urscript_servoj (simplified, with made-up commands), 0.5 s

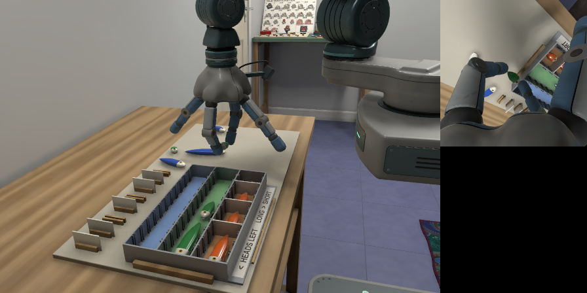R joints 30 -73 17 125 0 38 -36, 437 129 81, 0 -1 -100, 19 98 0, 34, tips 0 -27 158, 120 0 141, 0 26 158, -120 0 141. Torso joints 571. Base. Camera 235 796 370, 28 -88 -39, -96 -29 -4
servoj([0.5251, -1.2724, 0.2986, 2.1815, 0.0085, 0.6625, -0.6357])
rq_move(202)
set_thumb([0.000, -0.027, 0.158])
set_index([0.120, 0.000, 0.141])
set_middle([0.000, 0.026, 0.158])
set_ring([-0.120, 0.000, 0.141])
set_torso([0.571])
set_base([0.000, 0.000, 0.0000])

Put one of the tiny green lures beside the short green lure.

servoj([0.3449, -1.2545, 0.4332, 2.0345, -0.0025, 0.6736, -0.6345])
rq_move(207)
set_thumb([0.000, -0.026, 0.157])
set_middle([0.000, 0.024, 0.157])
set_base([0.000, 0.000, 0.0004])
